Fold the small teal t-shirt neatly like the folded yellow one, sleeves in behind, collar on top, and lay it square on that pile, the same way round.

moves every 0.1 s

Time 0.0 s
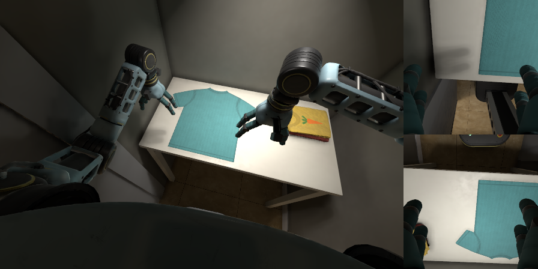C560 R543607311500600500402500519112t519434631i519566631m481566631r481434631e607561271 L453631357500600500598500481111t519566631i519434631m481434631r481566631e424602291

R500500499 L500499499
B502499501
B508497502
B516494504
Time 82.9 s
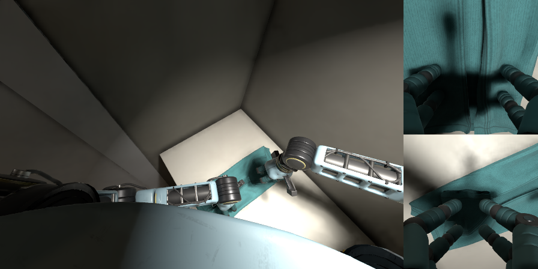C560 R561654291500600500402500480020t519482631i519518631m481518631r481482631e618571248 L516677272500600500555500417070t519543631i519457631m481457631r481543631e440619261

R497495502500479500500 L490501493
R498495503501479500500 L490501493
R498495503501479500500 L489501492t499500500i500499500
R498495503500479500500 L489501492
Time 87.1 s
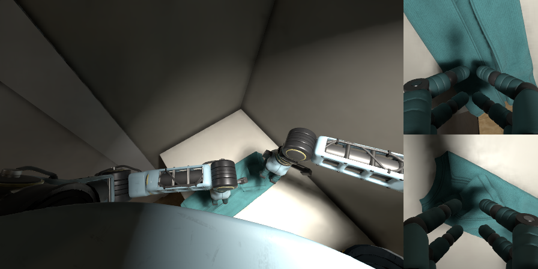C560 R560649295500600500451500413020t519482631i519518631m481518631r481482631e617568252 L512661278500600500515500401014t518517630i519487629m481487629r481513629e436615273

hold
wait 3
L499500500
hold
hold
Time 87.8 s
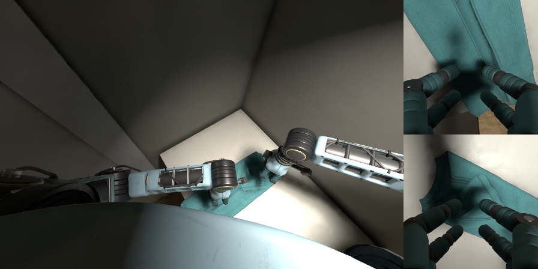C560 R560649295500600500451500413020t519482631i519518631m481518631r481482631e618568252 L512661278500600500515500401025t518521631i519479631m481479631r481521631e436615273

L499500500 B500500497
B499501488
B497501475
B495502462
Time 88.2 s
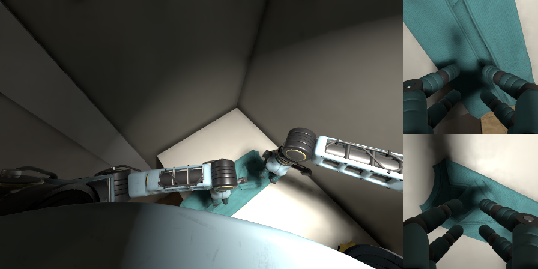C560 R560649295500600499451500413020t519482631i519518631m481518631r481482631e617568253 L512661278500600499515499401025t518521631i519479631m481479631r481521631e436615272

B494502450
B494503439
B493504431
B492504425
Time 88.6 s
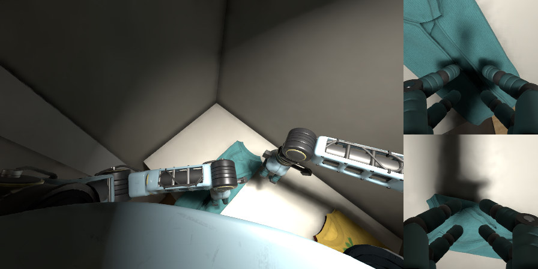C560 R560649295500600500451500413020t519482631i519518631m481518631r481482631e617568252 L512661278500600500515500401025t518521631i519479631m481479631r481521631e436615273

B492504422
B492504421
B492505422
B492504426
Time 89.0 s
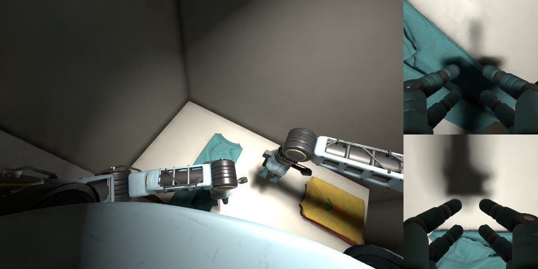C560 R560649295500600500451500413020t519482631i519518631m481518631r481482631e617568256 L512661278500600500515500401025t518521631i519479631m481479631r481521631e435615272

B492504432
B493503440
B495503450
B496502463
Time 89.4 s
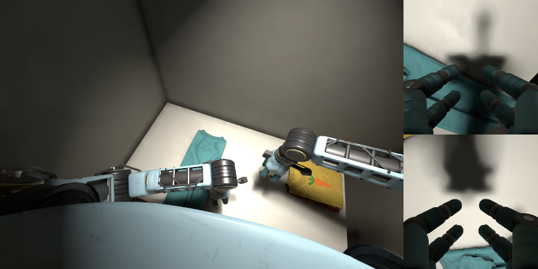C560 R560649295500600500451500413020t519482631i519518631m481518631r481482631e617568254 L512661279500600500515500401025t518521631i519479631m481479631r481521631e435615273

L499500500 B497501476
B499500489
hold
hold
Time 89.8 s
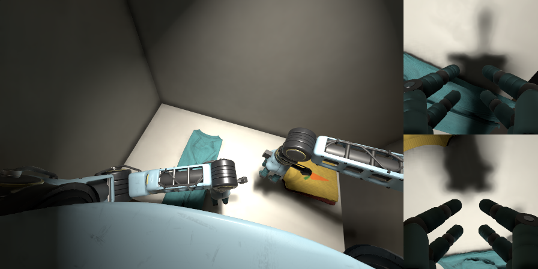C560 R560649295500600500451500413020t519482631i519518631m481518631r481482631e617568252 L512661279500600500515500401025t518521631i519479631m481479631r481521631e436615273

hold
hold
hold
R495501505 L494499507500502500500
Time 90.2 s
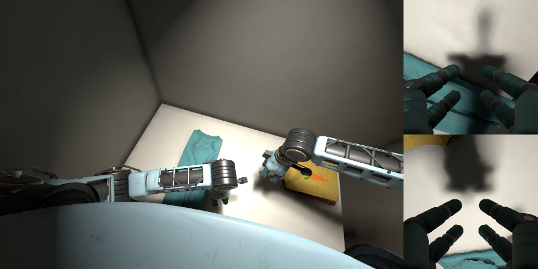C560 R560649295500600500451500413020t519482631i519518631m481518631r481482631e618568252 L512661278500600500515500401025t518521631i519479631m481479631r481521631e436615273

R492502511500499500500 L489498516500503500500i500501500m500501500r500499500
R488504517500498500500 L484497525500505500500i500501500m500500501r500499500
R487504520 L481497529500506500500m500501500
R485505522500497500500 L480497532500506500500t500497499i500506498m500506498r500494498
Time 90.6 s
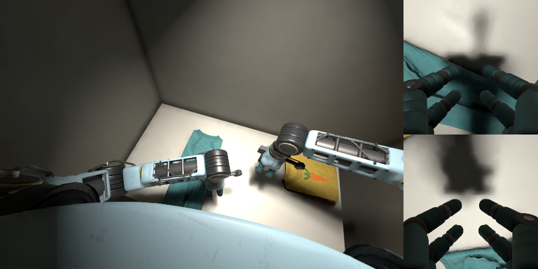C560 R557651301500600499453499412020t519482631i519518631m481518631r481482631e615570257 L507660286500600499510499400025t518521631i519480631m481480631r481520631e432614276

R485505523 L479497534500507500500t500499500i500500501m500501500r500501500
R483506524501497500500 L479497537501507500500i500499500m500499500r500501500
R482507525501497500500 L478497539501508500500t500501501i500499501m500499501r500501501
R481508527501497500500 L478498541501508500500i500499500m500499500r500501500
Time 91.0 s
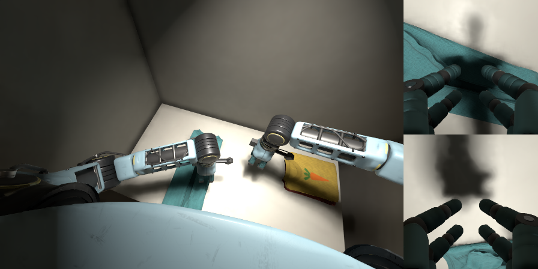C560 R552653309500600499456499410020t519482631i519518631m481518631r481482631e609572264 L500659299500600500501500400023t518520631i519481631m481481631r481519631e427611280

R481508527501497500500 L477499543500508500500i500501500
R480509528501497500500 L478500545500508500500t500499500i500499500
R479511527501497500500 L479501545500509500500
R478512527501497500500 L482503546501509500500
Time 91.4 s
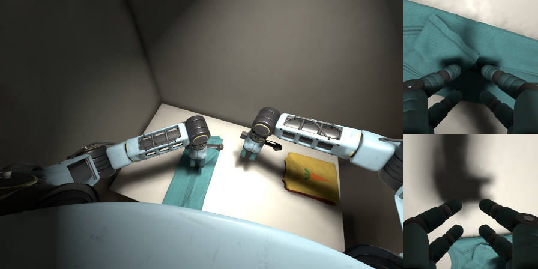C560 R545657318500600499459499409020t519482631i519518631m481518631r481482631e602575272 L493659314500600499491499400023t518520631i519480631m481481631r481520631e423607285

R478513526501497500500 L483505546501509500500i500501500
R478513525501497500500 L485507547501508500500i500501500r500499500e500487517
R479514524 L487509546500508500500t500499500r500500501
R479514523501498500500 L489510545501508500500t500496499i500506499m500505499r500495499
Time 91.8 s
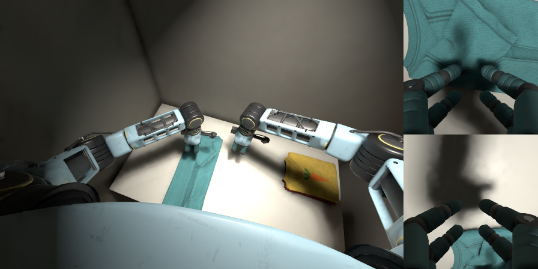C560 R538661327500600500462500408020t519482631i519518631m481518631r481482631e592578278 L489662330500600499482499402022t518519631i519481631m481481631r481519631e422602291

R479514522501498500500 L491511543501508500500t500499500i500501500m500501500r500499500
R480514520501497500500 L493512541501507500500
R480514519 L494512540501507500500
R482513518501498500500 L495512537501506499500
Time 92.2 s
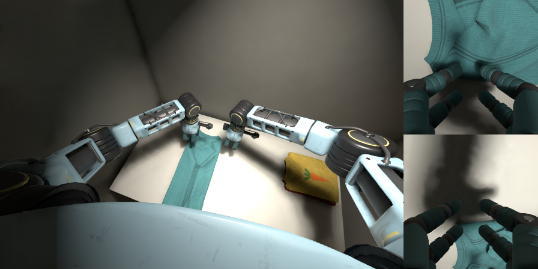C560 R531666334500600500464500407020t519482631i519518631m481518631r481482631e581582282 L486666344500600500473499404019t518518631i519482631m481482631r481518631e427600295

R483512516501498500500 L495511535501506499500
R485511514 L496511531501505500500
R487509512501498500500 L497509526501505500500
R491506508 L498506517
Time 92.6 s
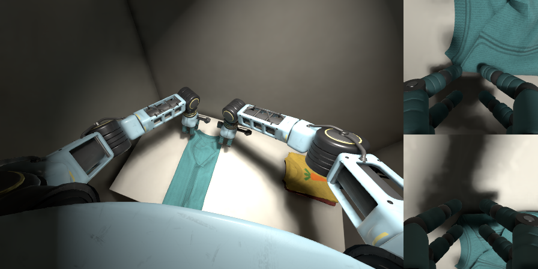C560 R526670339500600500466500406020t519482631i519518631m481518631r481482631e572584284 L485670354500600500467500405020t518518631i519482631m481482631r481518631e434597299

hold
L500500502
hold
hold
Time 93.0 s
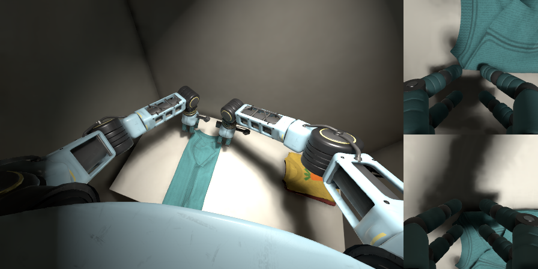C560 R526671340500600500467500406020t519482631i519518631m481518631r481482631e569584285 L485671356500600500467500406020t518518631i519482631m481482631r481518631e435597300

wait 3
R501499499 L501499498
hold
hold
L501499499
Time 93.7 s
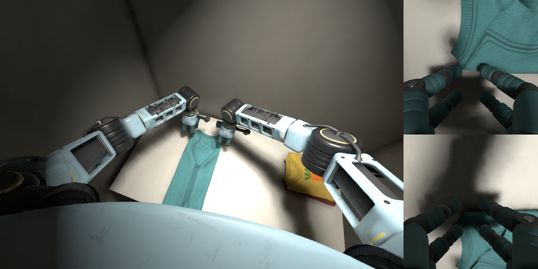C560 R526671340500600500467500406020t519482631i519518631m481518631r481482631e569584285 L485671356500600500467500406020t518518631i519482631m481482631r481518631e435597300

Le509507494
Le513513489
Le517517484
Le519516484
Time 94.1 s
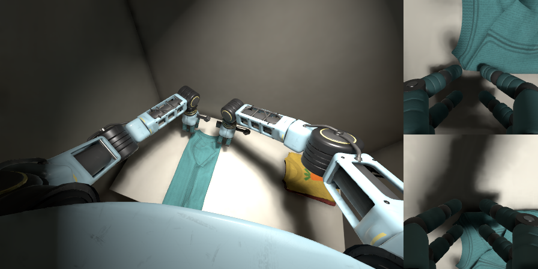C560 R526671340500600500467500406020t519482631i519518631m481518631r481482631e569584285 L485671356501600500467500406020t518518631i519482631m481482631r481518631e438600297

Le519514485
hold
L500500498
hold
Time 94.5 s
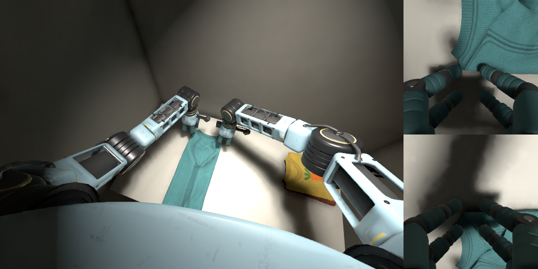C560 R526671340500600500467500406020t519482631i519518631m481518631r481482631e569584285 L485671356500600500467500406020t518518631i519482631m481482631r481518631e442604293

hold
R501501499499500500500 L500501498
R501503498 L500503498499500500500
R500505498 L499505498
R500506498499500500500 L499506498499500501500
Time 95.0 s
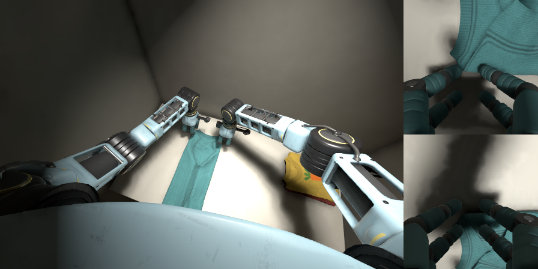C560 R526672340500600499467499406020t519482631i519518631m481518631r481482631e568585285 L485672356500600499467500406020t518518631i519482631m481482631r481518631e443604293

R500507499499500501500 L499506498499500501500
R500507499498500501500 L500507498498500501500
R500508499 L500507498
R500508498 L500508497498500501500
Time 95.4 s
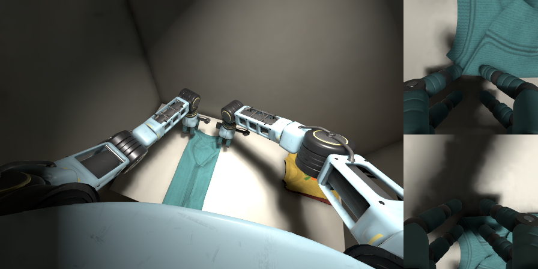C560 R526674340499600497467497406020t519482631i519518631m481518631r481482631e566586284 L485674355499600498467497406020t518518631i519482631m481482631r481518631e444603293

R500508498499500500500 L499507497
R500507498 L499507497
R500505498498500501500 L499506498499500500500
R500504499 L500505498499500500500
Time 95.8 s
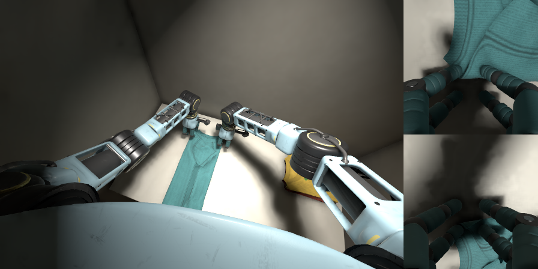C560 R526677340499600496467496406020t519482631i519518631m481518631r481482631e563587284 L485677355499600496467496406020t518518631i519482631m481482631r481518631e446603294

hold
L500501498
hold
hold
R500500497t500502499i500496499m500497499r500504499 L499500498t500497499i500504499m500503499r500497499
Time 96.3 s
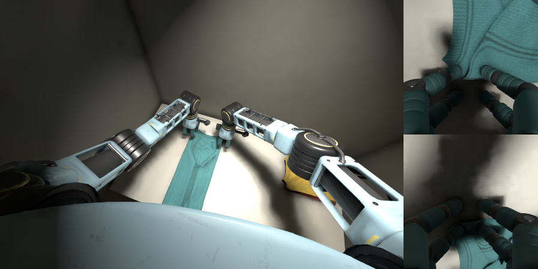C560 R526678340498600495467495406020t519482631i519518631m481518631r481482631e562587284 L485678355499600495467495406020t518518631i519482631m481482631r481518631e446602294

Rt500506498i500490497m500491497r500510497 L499500497t500491497i500513496m500512496r500488496
R500500496t500503499i500495498m500495499r500506498 L499500496t500483493i500525488m500524489r500476489
R499500496t500509497i500486495m500486495r500514495 L499500496t500477488i500534479m500534480r500467480
R499500496t500502502i500499502m500499502r500502502 L499499496t500479488i500530479m500530480r500470480
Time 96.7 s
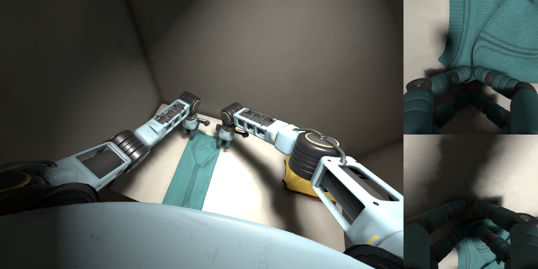C560 R526678339498600495467495406008t519487629i519510629m481512629r481489629e563588284 L485678354499600495467495406000t518509628i519493627m481495626r481505626e446603293

R499500496t500501502m500499502 L499499496i500529480r500473482
R499499495t500500502i500502503m500501502r500500502 L499499496m500526482
Rt500504500i500498501m500498501r500503500 L499499496
R499500495t500505500i500496500m500498501r500505500 Lt500479489
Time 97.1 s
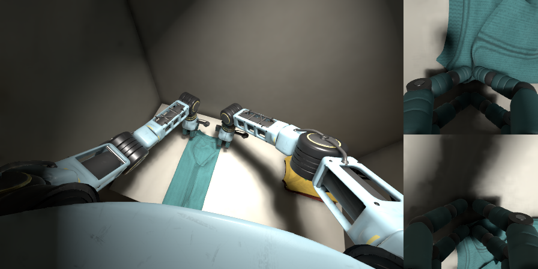C560 R525678338498600495467495406004t519489631i519509631m481509630r481491631e564588284 L484678353499600495467495406000t518509628i519494627m481495626r481505626e445604293

Rt500505500i500495500m500497501r500505500 L499499496
R499500496t500505500i500495500m500497501r500505500 Lm500527481
R500501496t500505500i500495500m500496500r500506499 L499499497i500530479
Rt500506500i500494500m500495500r500502499 Lr500473481
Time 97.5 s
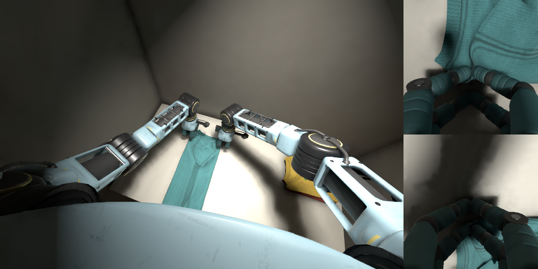C560 R525678338498600495467495406000t519494632i519507632m481507631r481491632e565588284 L484678352499600495467495406000t518509628i519493628m481495627r481505627e444604292

R500501497t500506499m500494500
hold
Rt500511495i500484492m500488494r500517493 L500500499
Rt500521488i500469480m500475483r500532482
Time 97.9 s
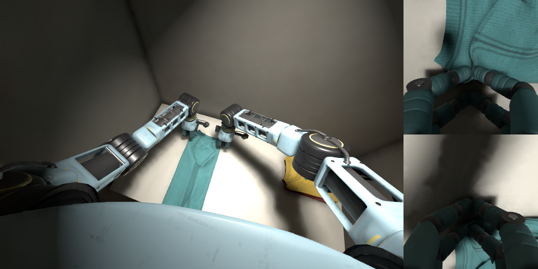C560 R525677337498600495467495406000t519495633i519506633m481504632r481490633e565588284 L484678352499600495467495406000t518509628i519493628m481495627r481505627e444604292

Rt500529480i500459467m500464470r500543469
Rt500530479i500458465m500462468r500543467
hold
Rt500528480r500542467
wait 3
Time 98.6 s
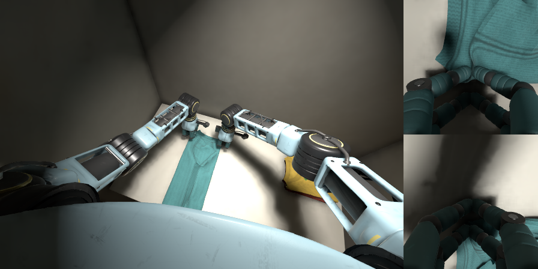C560 R525678337498600495467495406000t519497631i519506633m481503631r481493632e565588284 L484678352499600495467495406000t518509628i519493628m481495627r481505627e444604292

Rm500464470
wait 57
R500497499
R500494499
R500491499
R501490499t500527481r500539469e504493504
